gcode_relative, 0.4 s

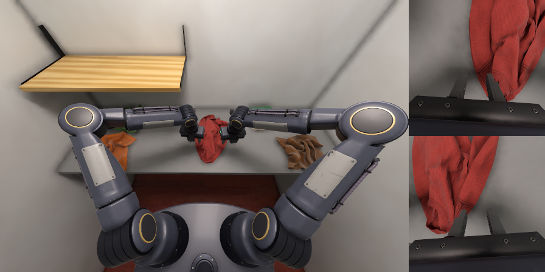R 465 -123 885, 19 7 -98, 13 -99 -4, 37. L 481 48 875, 18 -8 -98, -18 -98 5, 35. Base. Head 0 52. Camera 48 0 1468, 61 0 -79, 0 -100 0

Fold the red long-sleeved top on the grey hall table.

T1 G91 G1 X1.5 Y-5.7 Z-0.9 A0.8 B0.7 C-14.6 S37.5
T2 G91 G1 X2.4 Y-6.0 Z-12.0 A-0.6 B1.1 C13.6 S35.3
